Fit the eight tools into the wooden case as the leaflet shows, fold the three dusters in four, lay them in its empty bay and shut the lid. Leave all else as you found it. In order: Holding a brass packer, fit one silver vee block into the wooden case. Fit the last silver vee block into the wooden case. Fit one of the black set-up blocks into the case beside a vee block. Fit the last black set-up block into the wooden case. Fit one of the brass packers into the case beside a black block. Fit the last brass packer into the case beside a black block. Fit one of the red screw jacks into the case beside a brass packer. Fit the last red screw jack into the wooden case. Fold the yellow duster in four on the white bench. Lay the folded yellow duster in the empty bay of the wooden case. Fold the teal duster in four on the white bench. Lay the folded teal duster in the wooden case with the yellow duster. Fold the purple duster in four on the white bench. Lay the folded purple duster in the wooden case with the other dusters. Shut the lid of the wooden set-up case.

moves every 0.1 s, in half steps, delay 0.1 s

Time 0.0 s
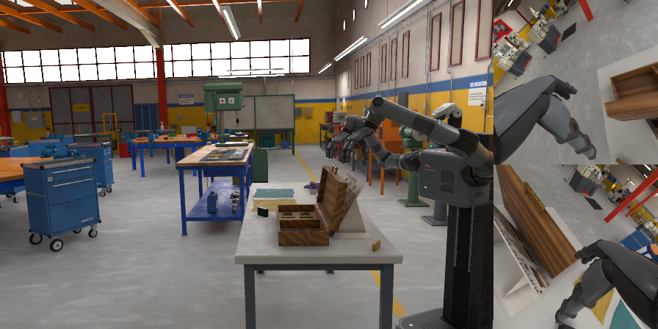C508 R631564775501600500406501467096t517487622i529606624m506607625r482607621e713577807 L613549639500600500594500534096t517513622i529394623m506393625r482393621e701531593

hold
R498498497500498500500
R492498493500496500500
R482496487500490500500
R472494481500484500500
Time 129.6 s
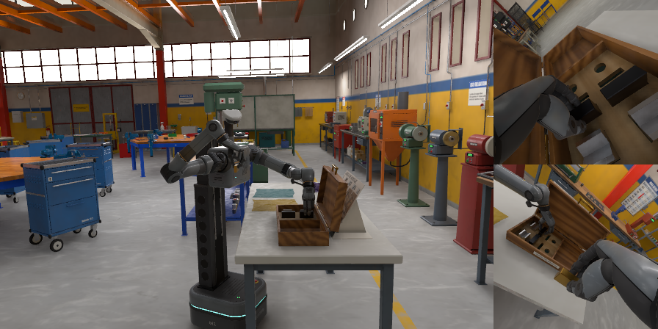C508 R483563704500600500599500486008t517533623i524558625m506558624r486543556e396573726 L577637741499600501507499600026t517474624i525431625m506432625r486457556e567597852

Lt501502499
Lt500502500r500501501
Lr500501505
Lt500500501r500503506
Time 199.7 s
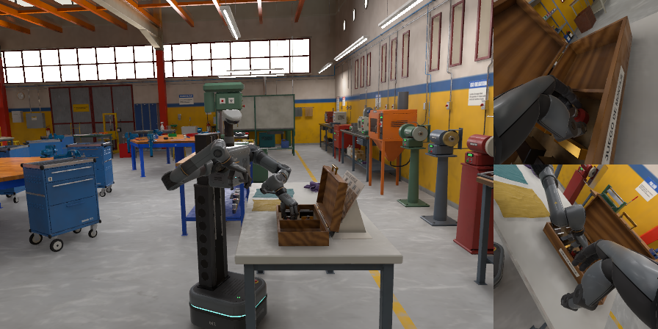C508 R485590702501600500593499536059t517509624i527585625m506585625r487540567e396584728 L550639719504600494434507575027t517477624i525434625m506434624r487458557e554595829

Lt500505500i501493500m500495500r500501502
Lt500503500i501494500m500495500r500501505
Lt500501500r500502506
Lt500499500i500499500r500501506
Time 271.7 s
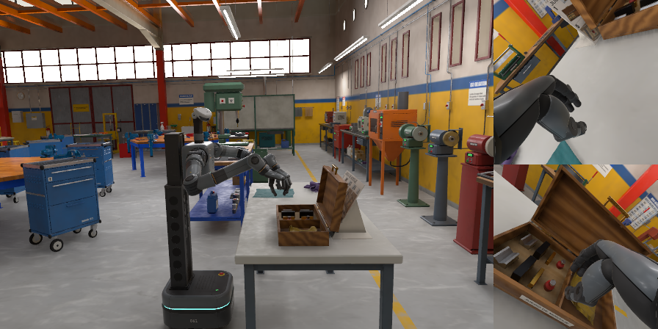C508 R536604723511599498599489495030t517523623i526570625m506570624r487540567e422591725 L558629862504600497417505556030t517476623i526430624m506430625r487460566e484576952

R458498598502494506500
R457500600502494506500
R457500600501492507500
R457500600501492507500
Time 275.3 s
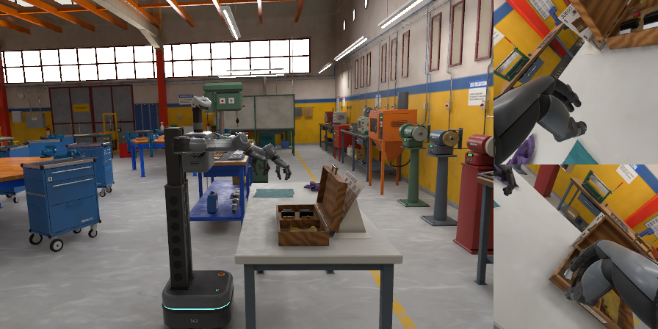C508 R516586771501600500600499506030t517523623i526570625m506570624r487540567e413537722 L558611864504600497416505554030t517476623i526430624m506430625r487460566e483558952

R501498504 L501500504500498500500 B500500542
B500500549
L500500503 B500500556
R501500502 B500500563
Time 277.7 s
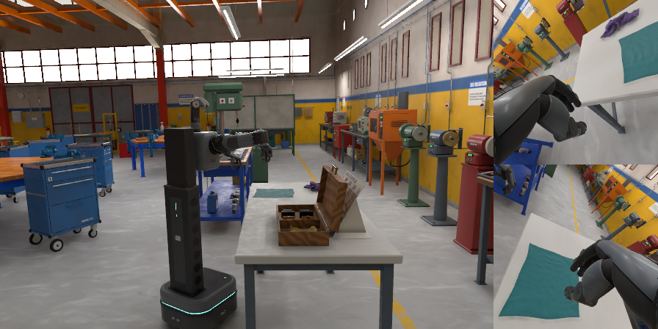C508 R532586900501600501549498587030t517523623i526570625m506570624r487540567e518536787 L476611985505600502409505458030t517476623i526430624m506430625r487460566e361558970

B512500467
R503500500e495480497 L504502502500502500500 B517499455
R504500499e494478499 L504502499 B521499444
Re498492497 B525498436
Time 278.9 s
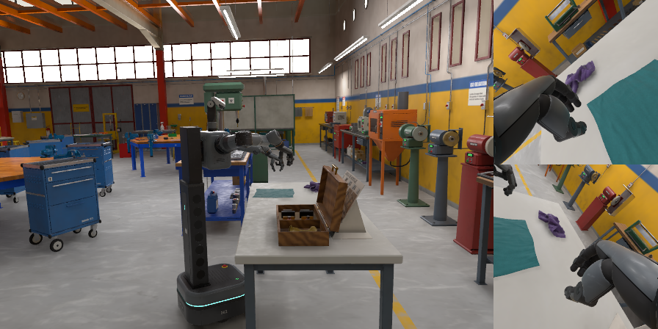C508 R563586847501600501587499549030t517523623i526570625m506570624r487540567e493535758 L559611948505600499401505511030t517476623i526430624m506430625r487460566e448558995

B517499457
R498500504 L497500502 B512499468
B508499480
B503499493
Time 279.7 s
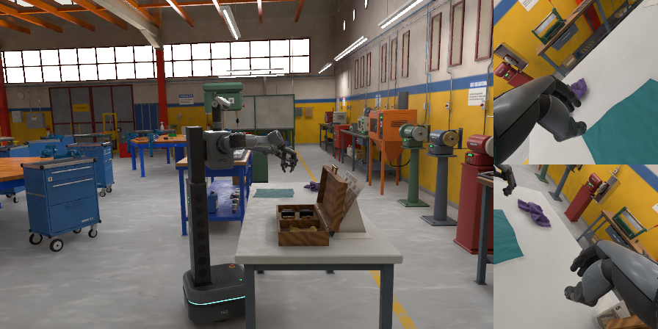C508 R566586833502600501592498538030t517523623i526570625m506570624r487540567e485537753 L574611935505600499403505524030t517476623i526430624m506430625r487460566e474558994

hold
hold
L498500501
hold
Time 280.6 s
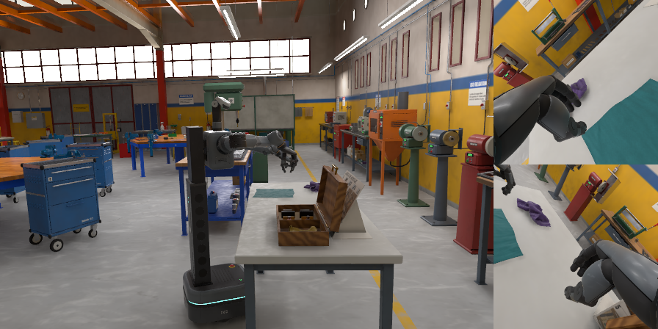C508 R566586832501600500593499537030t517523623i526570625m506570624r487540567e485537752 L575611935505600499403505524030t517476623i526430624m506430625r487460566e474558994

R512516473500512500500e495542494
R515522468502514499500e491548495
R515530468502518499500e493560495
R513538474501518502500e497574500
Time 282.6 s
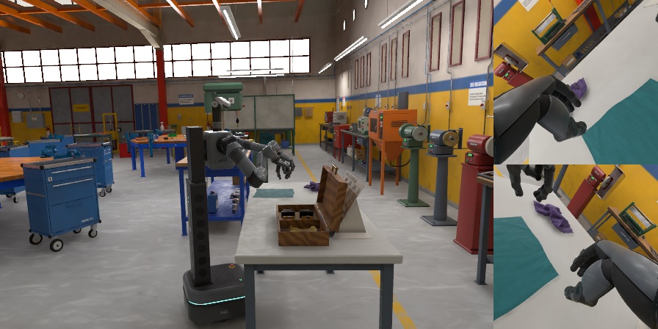C508 R559613877502600500595498531030t517523623i526570625m506570624r487540567e511597787 L575611935505600499403505524030t517476623i526430624m506430625r487460566e474558994

hold
hold
hold
R494504502t500502500i500499500m500498500 L492502503500498500500t500499500i500501500m500502500
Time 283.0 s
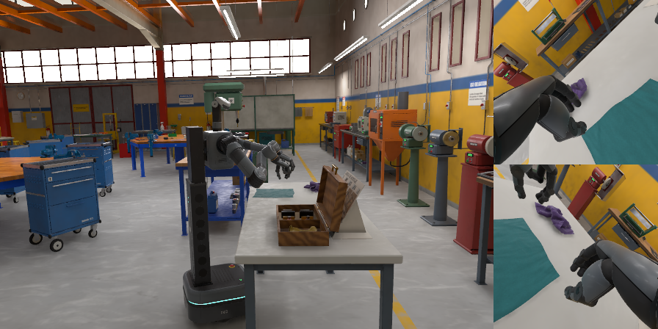C508 R559613877502600501595498532030t517523623i526570625m506570624r487540567e511597787 L575611935505600499403505524030t517476623i526430624m506430625r487460566e474558994

R487508506t500506499i500497499r500500499 L485506507t501495499i500502500m500503499
R477512510500502500500t500501500i500499500m500499500r500499500 L472512512500496500500t500499500i500501500m500501500
R470516514t500507499i500497499m500497499r500500499 L460518517501492502500t501494499i500502500m500503499
R459524520500502500500t500498501i500500501m500500501r500500501 L446524522500490503500t501487497i500506499m500506498r500500497
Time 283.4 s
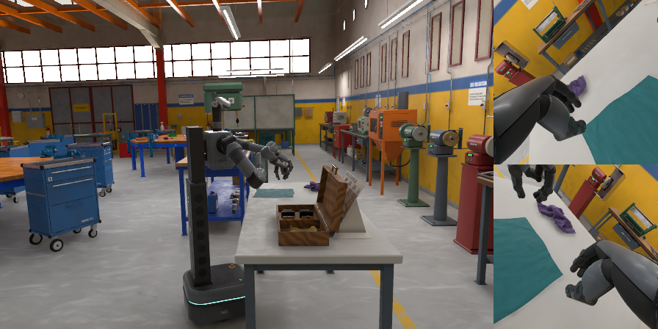C508 R555616879502600501595498531025t517527623i525568624m506568624r487540566e510599788 L569614937505600499402505520025t517473623i525432624m506432624r487460566e469559996

R453528525500502500500t500505499i500498499m500497499r500500499 L437526527500488503500t500499500i500501500m500501500r500500501
R447530527500502500500t500496501i500501501m500501501r500500501 L431530529500488503500t499506501i500498500m500497501r500500501
R444532526500502500500m500501500 L430532530501488502500t499509502
R444534526500504500500 L428532532501488502500
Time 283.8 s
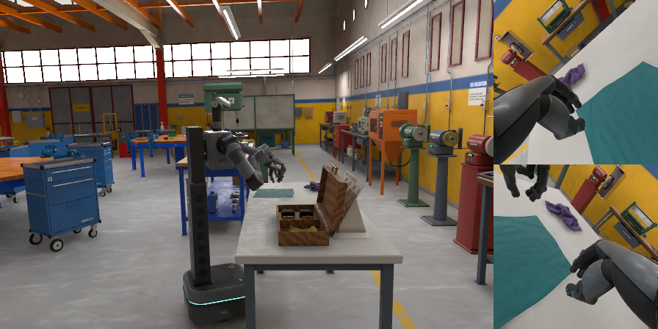C508 R544622885502600501596498529025t517527623i525568625m506568625r487540567e506603792 L555620943504600500401504511025t517473623i525432624m506432624r487460567e456559999

R447534527 L430532530500486503500
R446532525500502500500 L431530529500488503500
R445530524498502501500 L433530528500490503500
R443526522500502503500 L435530524500492503500
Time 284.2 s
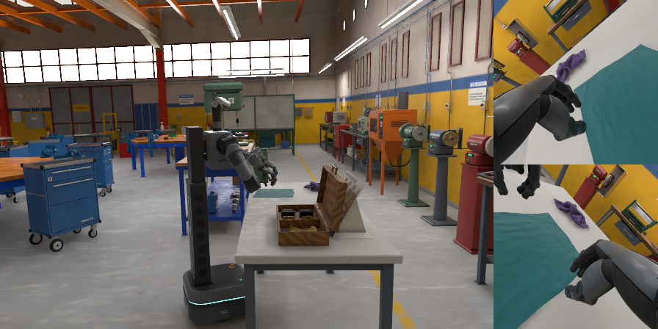C508 R534628890502600500596498527027t517525624i525568625m506568624r487540567e504606795 L542625949503600500400503503027t517475623i526431624m506431624r487460567e446557999

R441524519501502502500e484514518 L438528521
R440524517500502500500e484512515 L441526519500498500500
R441522516500502500500e481514518 L446526515500498500500
R446522512e480514516 L450528511
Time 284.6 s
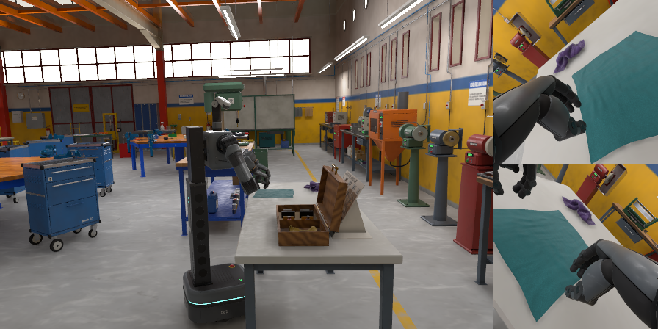C508 R521633894502600500597498526027t517525624i525568625m506568624r487540567e500610800 L528631954502600500400502500027t517475623i526431624m506431624r487460567e434551999

R453524512 L459528512
R465528507 L469530509
R475530504500502500500 L479532506
R487528503 L487530503
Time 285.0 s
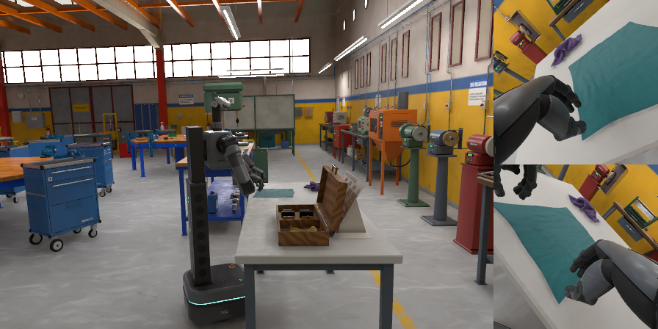C508 R511639896502600500597498525027t517525624i525568625m506568624r487540567e495613802 L520639956502600500400502499027t517475623i526431624m506431624r487460567e428550999

R494526502 L496526501
R498518501 L498518501
R500512500 L500512500
hold
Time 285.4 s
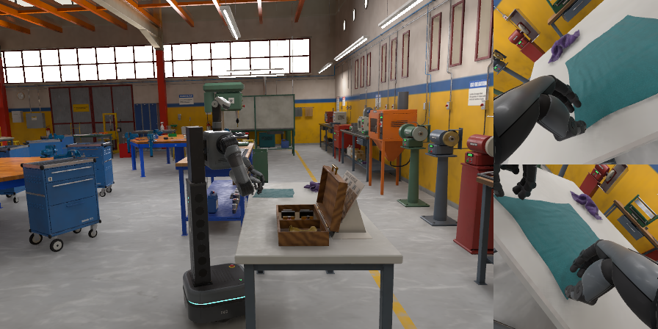C508 R510643897502600501597498525027t517525624i525568625m506568624r487540567e494613802 L519643956502600500400502500027t517475623i526431624m506431624r487460567e428553999

hold
hold
R502502499 L500502500
R502504499 L500504500e507502499
R502508499 L502508499e510504500
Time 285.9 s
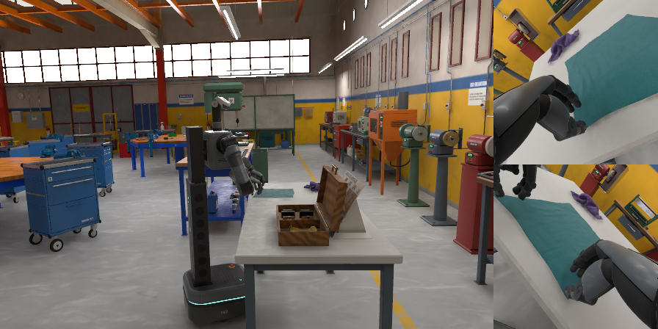C508 R510644896502600500597498525027t517525624i525568625m506568624r487540567e494613801 L519643956502600500400502499027t517475623i526431624m506431624r487460567e428553999

R502512499 L503510498
R503512500 L502512496
R501512502 L500512497
R500508500 L502510499
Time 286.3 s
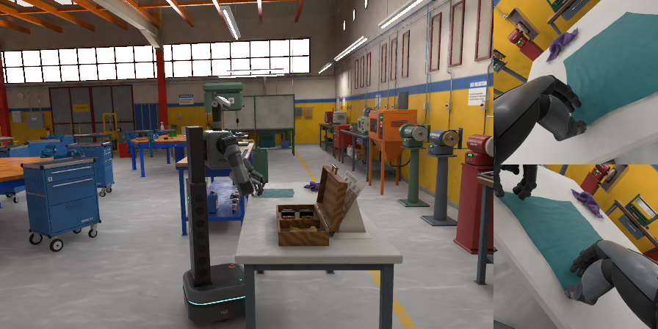C508 R511646896502600500597498525027t517525624i525568625m506568624r487540567e494613801 L520646955502600500400502499027t517475623i526431624m506431624r487460567e429555999

R500506500
L500502500
hold
hold
hold
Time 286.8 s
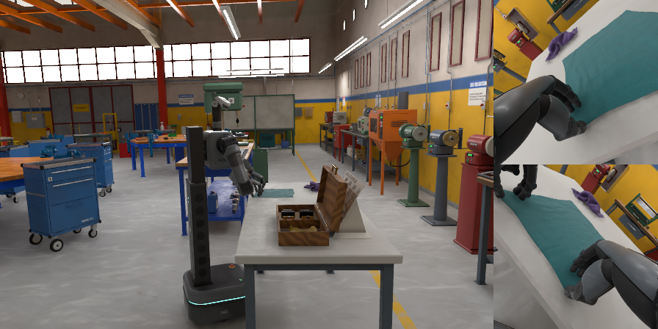C508 R511647896502600500597498525027t517525624i525568625m506568624r487540567e493613801 L520647955502600500400502499027t517475623i526431624m506431624r487460567e429556999

R500502500 L500502500
R500504500
Rt499500500 L500502500
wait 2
L502502499
L502504499
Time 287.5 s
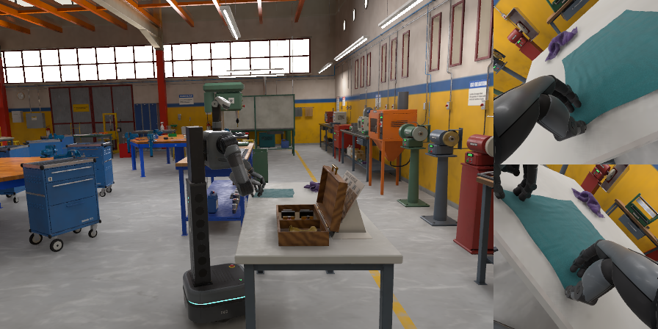C508 R511648897502600501597498525027t516525624i525568625m506568624r487540567e493613801 L520647955502600500400502499027t517475623i526431624m506431624r487460567e429556999

L500504500
hold
Rt501500500
hold
Rt500502500i500498500m500498500 Lt501498500i500501500m500502500
Rt500506499i500496499m500498499r500500499 Lt501495499
R503502500t500502500i500497500m500498500 L503504500t502485497i500506499m500506498r500500497
R506502501t500503500i500497500 Lt503476493i499510498m500510496
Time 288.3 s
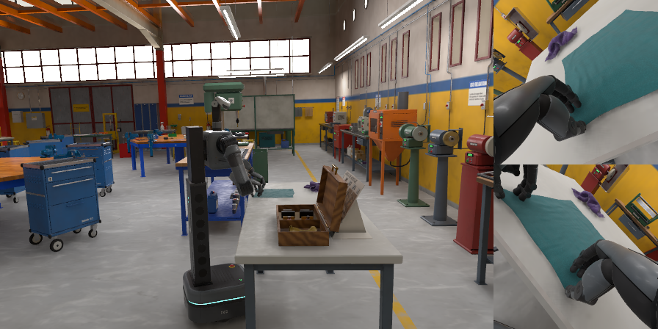C508 R511648896502600501597498525024t517527623i525567625m506567624r487540567e493613801 L520647955502600500400502500026t516474623i525432624m506433624r487460567e429557999

R506502501t501508498i500495499m500496499r500500498 L504502499t502477492i499511497m500510496r500500497
Rt500503500i500498500m500496500r500500501 Li499509497m500508497r500500497
R503502500t501506499i500496499m500496499r500501500 L503500500t501492497i500506498m500505499r500500497
Rt501513496i499492498m500494498r500501498 L503500500r500500497
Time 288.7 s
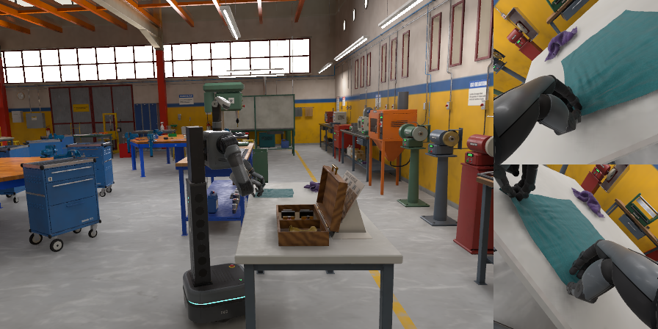C508 R512648897502600500597498525013t517533622i525562624m506563624r487540566e494613801 L520648955502600500400502499000t518452617i525440622m506443620r487460562e430557999

R503500500t503522492i499487496m500490496r500500497 L503500500t501494498i499507498m500504499r500500497
R504500502m500491496r500500497 L503500500t501493498i499508498m500505499
Ri499493498m500493498r500500497 L503500500t501492497i499509498r500499497
R503500500t501510496i499492497r500500497 L503500500m500504499
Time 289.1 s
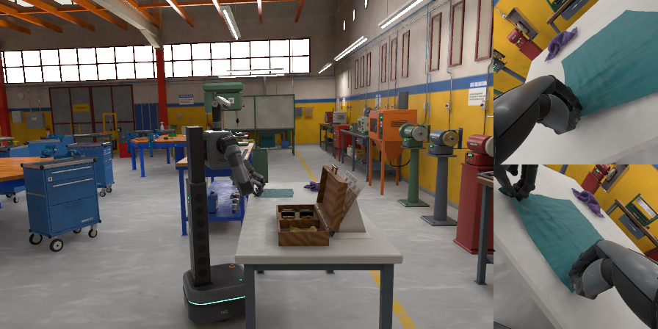C508 R512648897502600500597498525000t518546618i524555623m506554620r487541563e494613801 L521648955502600500400502500000t518451618i525441623m506447620r487459559e430558999

R503500500i499491497m500497499r500500497 L503502500t501491497i499510497m500504499
Rt502511496i499490497m500496499r500500497e508498501 L503502500i499510497r500499499
Lm500504499
Rt502511495i499489496m500496499r500501498 Lt502490495i499511496m500505498r500499499
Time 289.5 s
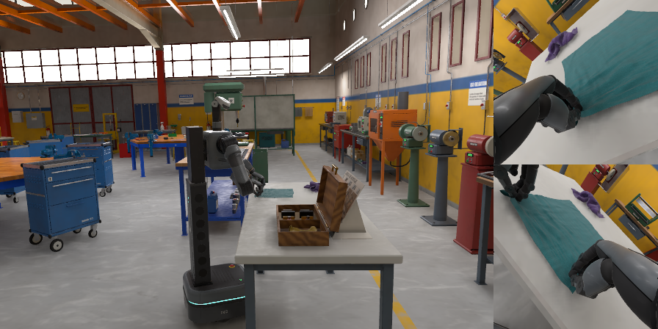C508 R513648897502600501597498525000t517547619i524555623m506552620r487541560e495613801 L521647955502600500400502500000t518451618i525442624m506448621r487458557e430558999

Rt502513495i499488496m500495499r500501498 Lt502489495
Rm500495498 Li499511496m500505498
Ri499488495r500501499
Rt503514494i499487495m500494498
R502500499m500494497 L501502502t502488495m500505498
R503496500t503514493i499486495 L501498502i499511496
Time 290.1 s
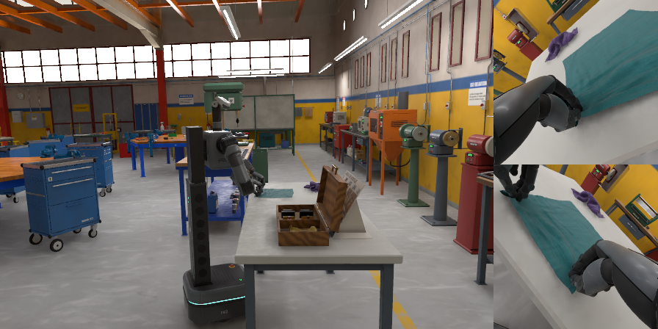C508 R513648897502600501597498525000t517547620i524554624m506550622r486542557e495612801 L522647955502600500400502500000t518451619i524443624m506449621r486457556e431558999

R504492499t503515493m500494497 L503494500i499512496
R507484499 L507486499t502487494m500506498
R510480500i499486494 L510480500m500506497
R510478500t503516493m500494497 L510476500t502486493i499512495m500506497
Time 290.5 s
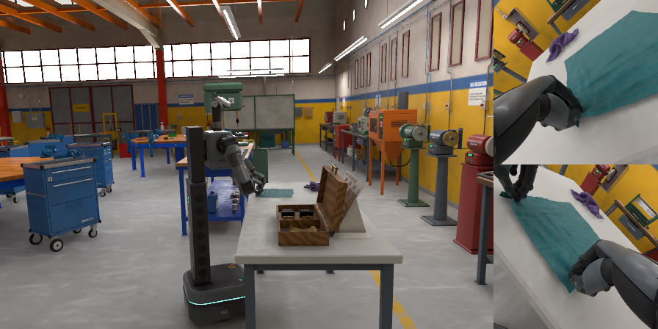C508 R514645897502600501597498525000t517547620i524554625m506549622r486543557e495612801 L523645955502600500400502499000t517451620i524443624m506450622r486457556e431557999

R510476500 L510476500
R510476500i499485494 L510476500
R510476500 L509478498
R509478498 L510478497
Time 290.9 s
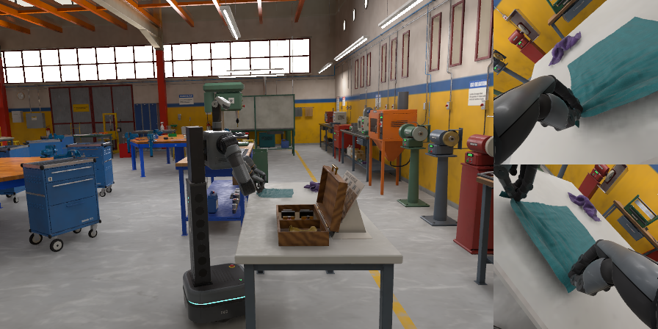C508 R516640897502600501597498525000t517547621i524554625m506549622r486543557e497612802 L525640955502600500400502500000t517451620i524444624m506450621r486457556e432554999

R507482499t503517492 L509482498
R506486501m500494497 L506486501
R503492500 L503492500
L503496500
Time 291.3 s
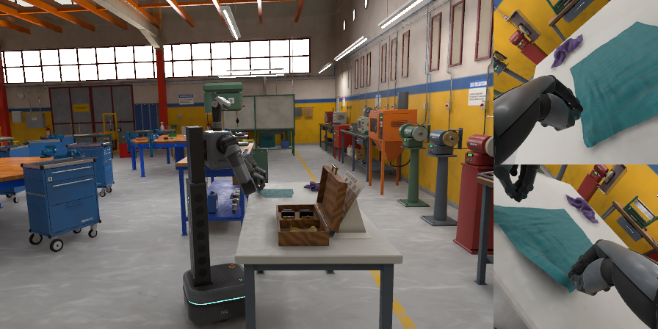C508 R518637897502600501597498525000t517547621i524554625m506549622r486543557e497612803 L526637955502600500400502499000t517450619i524443624m506451621r486457556e433552999

hold
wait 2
L497502500t502490495i499511496m500503499r500500501
Lt500506500i500499499m500491502r500501504
L497502500t499525503i501486501m500483503r500500507
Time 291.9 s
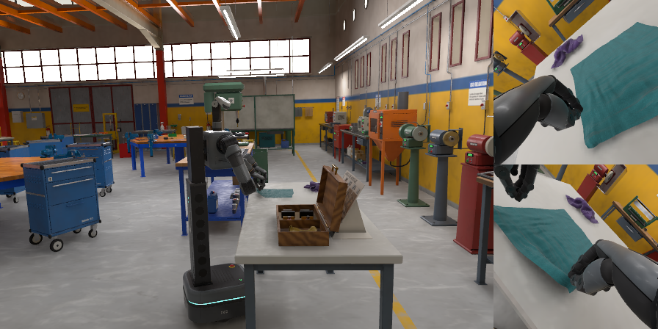C508 R518637897502600500597498525000t517547621i524554625m506549622r486543557e497612803 L526637955502600500400502499000t517450619i524443624m506451621r486457557e433552999

L497504500t499533504i501484501m500477504r500502509
L496504498i502483501m500479503
L496504498i501491500
L494504499t500505500
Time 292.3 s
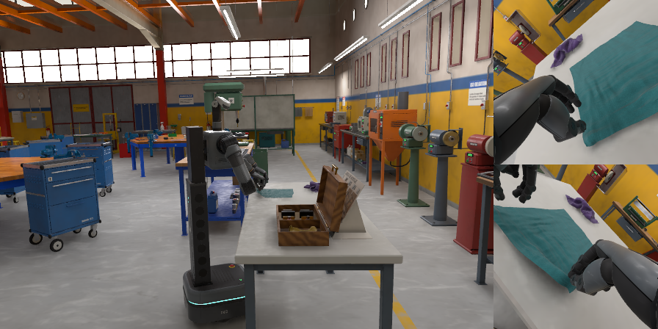C508 R518637897502600500597498525000t517547621i524554625m506549622r486543557e497612803 L526637955502600500400502499033t517478623i526428625m506429625r487459566e432552999

L494506499t500501500
L494506499
Lt500499500i500501499m500501499
L496504501
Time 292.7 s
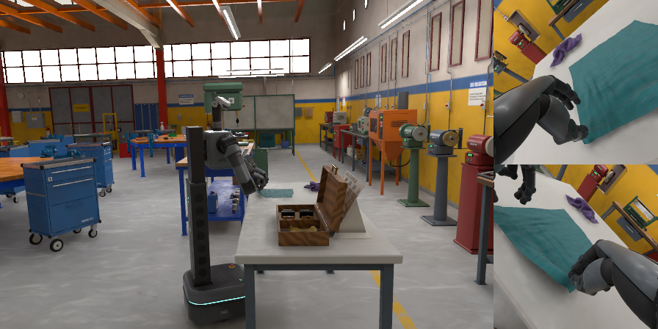C508 R518637897502600500597498525000t517547621i524554625m506549622r486543557e497612803 L525638955502600500400502499043t517483623i526424625m506424625r487460566e432553999

L494506499i500501500
L494506499
L497508500
L497512500
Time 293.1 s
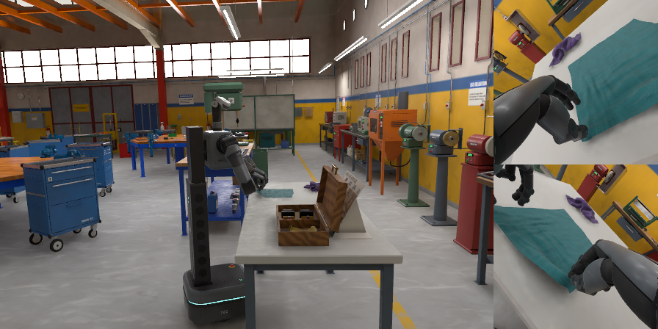C508 R518637897502600500597498525000t517547621i524554625m506549622r486543557e497612803 L524640955502600500400502499041t517482623i526425625m506425624r487460566e431553999

L499516498
L500518500
L500520500
L500520500
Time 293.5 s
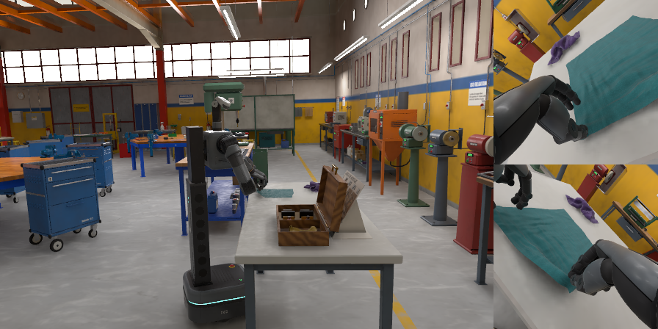C508 R518637897502600500597498525000t517547621i524554625m506549622r486543557e497612803 L523643955502600500400502499041t517482623i526425625m506425624r487460566e431556999

L500520500
L500516500
L500510500
hold
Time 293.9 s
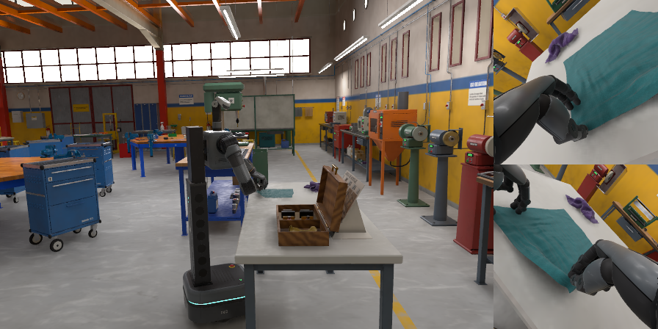C508 R518637897502600500597498525000t517547621i524554625m506549622r486543557e497612803 L523647955502600500400502500041t517482623i526425625m506425624r487460566e431559999

hold
L500502500
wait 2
Lt501497500i500503500m500501500
L503502500t501487499i499508499m500506499r500500498
Lt502477495i499512497m500511497r500500497
L504502499t502475494i499513497m500513497
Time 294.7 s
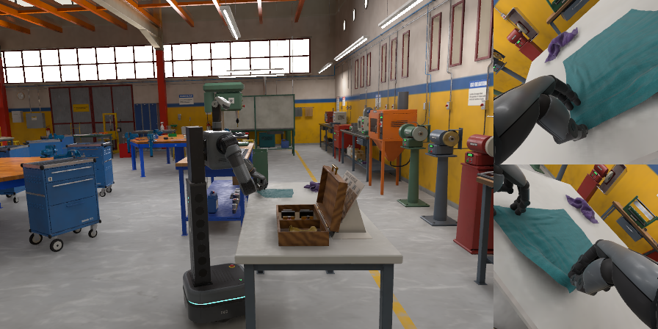C508 R518637897502600500597498525000t517547621i524554625m506549622r486543557e497612803 L524647955502600500400502499036t517479623i526428625m506427624r487460566e432559999

L506502501t502480494i499511497m500511497r500500497
Li499508499m500508499r500500497
L503498500t500495499
L504498499t500499500r500500497
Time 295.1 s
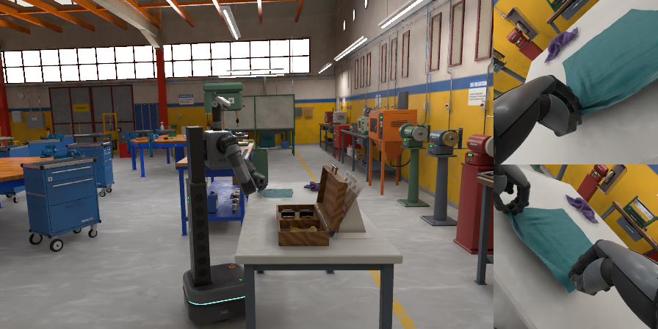C508 R518637897502600500597498525000t517547621i524554625m506549622r486543557e497612803 L524648955502600500400502499000t519456618i525440622m506440621r487460562e432560999

L504500499t499501502i500503500m500501501
L503500500t499503502r500499497
L503500500t499504502i500501500m500500501
L503500500t500502501i500502500m500501500r500499498
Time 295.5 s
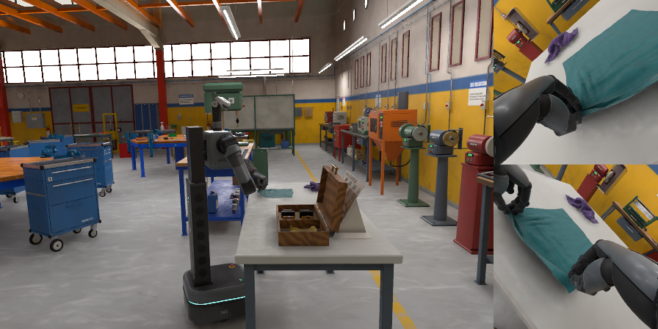C508 R518637897502600500597498525000t517547621i524554625m506549622r486543557e497612803 L525647955502600500400502500000t518458620i525441623m506442622r487459559e433560999

L504500499t500501501m500501501r500499499
L506500501t500498500i500502500m500502500r500499499
Lt501490496i499506498m500505498r500499500
L503500500t502483493i499510497m500509496
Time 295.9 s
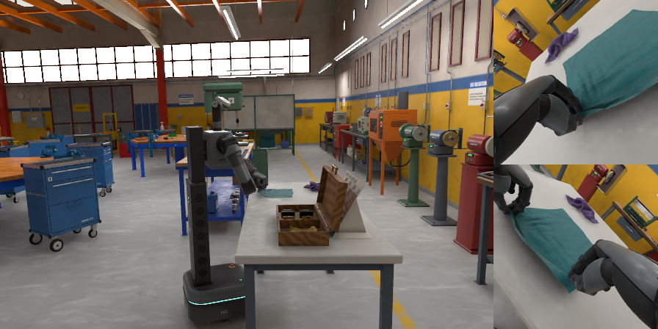C508 R518637897502600500597498525000t517547621i524554625m506549622r486543557e497612803 L526647955502600500400502499000t518460621i524443623m506443623r487458557e433561999

L503500500t502483493
L503500500
L503502500t502482492i499511496m500507497r500500499
L503502500i499512496
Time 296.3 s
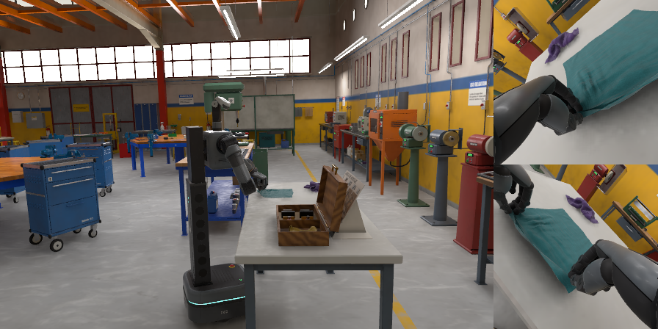C508 R518637897502600500597498525000t517547621i524554625m506549622r486543557e497612803 L527647955502600500400502499000t517459621i524443624m506446622r486457557e434561999

hold
Lt502481492m500507497
Lm500508497
Li499512496
L500502500i499513495
Lt503480491m500508496
L500502500i499513495
L500498500
L503492500
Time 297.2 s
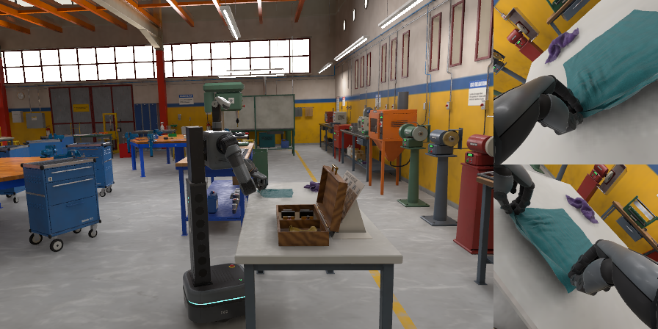C508 R518637897502600500597498525000t517547621i524554625m506549622r486543557e497612803 L527647955502600500400502499000t517460622i524444624m506447623r486457556e434561999

L504484499
L504476499t503479491m500508496
L507470499
L507470499
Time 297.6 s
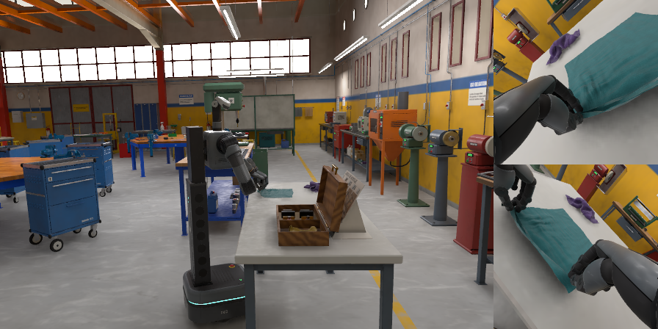C508 R518637897502600500597498525000t517547621i524554625m506549622r486543557e497612803 L528644955502600500400502499000t517460622i524444624m506447623r486457556e434559999

L506472501e505476503
L504474499i499514495
L504480499
L504486499m500509496
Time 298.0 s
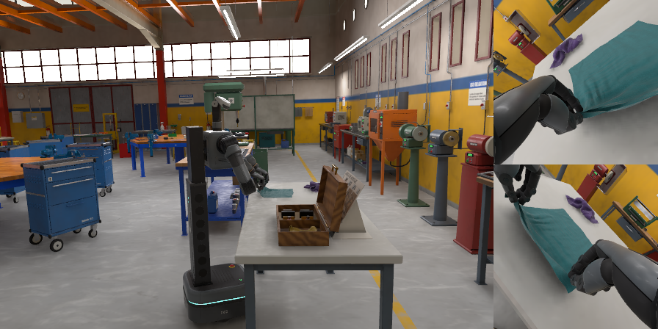C508 R518637897502600501597498525000t517547621i524554625m506549622r486543557e497612803 L529638955502600500400502500000t517460622i524444625m506447623r486457556e435555999

Lt503478491
L500498500
Li499514494
Lt503478490m500510495
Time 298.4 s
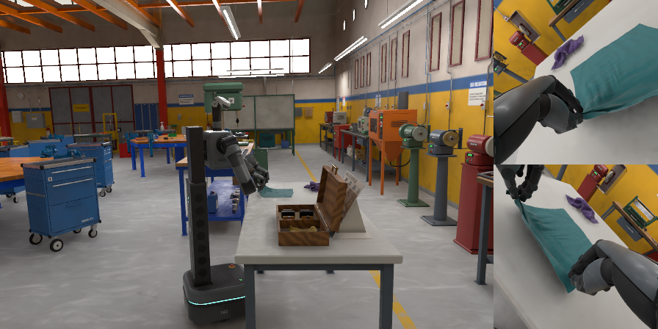C508 R518637897502600500597498525000t517547621i524554625m506549622r486543557e497612803 L530636955502600500400502500000t517459622i524445625m506447623r486457556e435554999

hold
R502498499
R506496498 L504496499
R512492498 L510494497
R519488498 L517490496
R526482494e517492496 L523486494
